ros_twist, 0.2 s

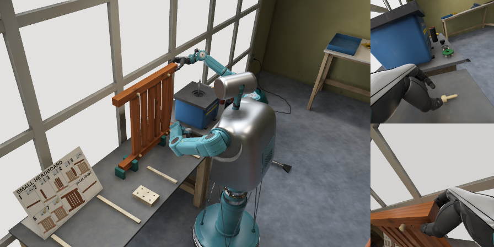R 642 -215 542, 0 94 -34, 100 0 0, 38, tips 16 18 124, 21 71 126, 5 71 125. L 433 -173 60, -37 -13 -92, -31 95 -1, 17, tips 15 -24 124, 15 -69 126, 6 -43 74. Base. Camera -380 1364 1474, 40 -70 -59, -85 -53 6

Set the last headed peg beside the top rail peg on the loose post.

right_twist: {linear: {x: 0.000, y: 0.000, z: 0.000}, angular: {x: 0.00, y: 0.00, z: 0.00}}
right_gripper: {position: 0.024}
right_thumb: {thumb_x: 0.000, thumb_y: 0.000, thumb_z: 0.000}
right_index: {index_x: 0.000, index_y: 0.000, index_z: 0.000}
right_middle: {middle_x: 0.000, middle_y: 0.000, middle_z: 0.000}
left_twist: {linear: {x: -0.001, y: -0.001, z: -0.021}, angular: {x: 0.01, y: 0.05, z: -0.02}}
left_gripper: {position: 0.017}
left_thumb: {thumb_x: 0.000, thumb_y: 0.000, thumb_z: 0.000}
left_index: {index_x: 0.000, index_y: 0.000, index_z: 0.000}
left_middle: {middle_x: 0.000, middle_y: 0.000, middle_z: 0.000}
cmd_vel: {linear: {x: 0.000, y: 0.000}, angular: {z: 0.00}}
